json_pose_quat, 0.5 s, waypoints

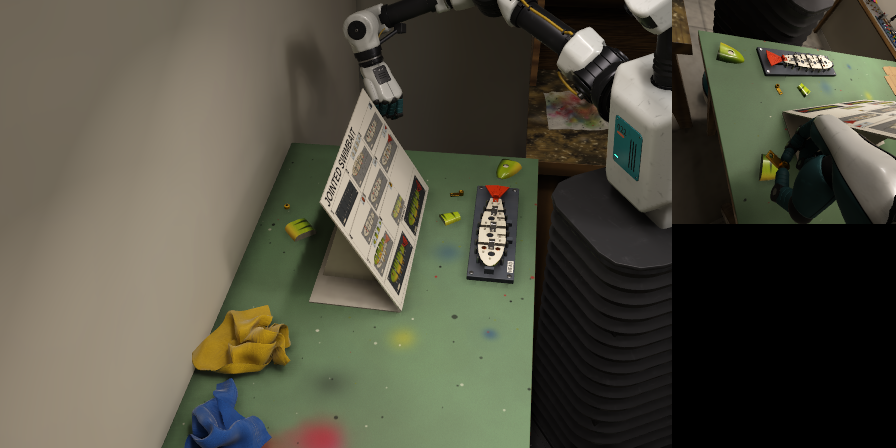R 378 -536 130, 0 -18 -98, -22 96 -18, 1, tips 18 34 106, 19 56 108, 7 44 66, -10 41 59, -22 41 54. Base. Camera 1012 1119 1226, -22 -75 -63, -94 32 -5
{"arm": {"position": [0.378, -0.536, 0.130], "rotation": [0.009, 0.111, -0.989, 0.092], "gripper": 0.001, "thumb": [0.018, 0.034, 0.106], "index": [0.019, 0.056, 0.108], "middle": [0.007, 0.044, 0.066], "ring": [-0.010, 0.041, 0.059], "little": [-0.022, 0.041, 0.054]}, "base": [0.000, 0.000, 0.000]}

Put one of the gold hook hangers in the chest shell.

{"arm": {"position": [0.330, -0.533, 0.146], "rotation": [0.003, 0.355, -0.932, 0.071], "thumb": [0.018, 0.035, 0.105], "index": [0.019, 0.052, 0.106], "little": [-0.021, 0.041, 0.054]}}
